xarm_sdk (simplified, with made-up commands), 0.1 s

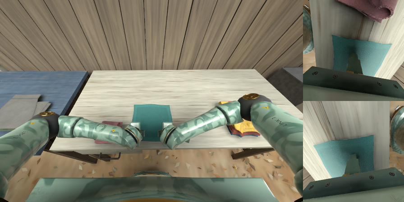R 357 -77 802, 44 1 -90, -90 2 -44, 0. L 359 78 804, 46 -2 -89, 89 0 46, 0. Base. Head 0 52. Camera 137 0 1379, 61 0 -79, 0 -100 0
right.set_servo_cartesian([356.9, -76.8, 802.1, -154.1, 0.9, -90.6])
right.set_gripper_position(0)
left.set_servo_cartesian([359.4, 77.9, 803.7, 152.9, 0.9, 89.4])
left.set_gripper_position(0)
base.move(0.0, 0.0, 0.0)
head.move(0.0, 52.1)

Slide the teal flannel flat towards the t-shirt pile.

right.set_servo_cartesian([358.3, -77.8, 826.7, -154.1, 0.9, -90.6])
left.set_servo_cartesian([360.7, 79.9, 828.2, 152.9, 0.8, 89.4])
left.set_gripper_position(3)
base.move(0.1, 0.0, 0.0)
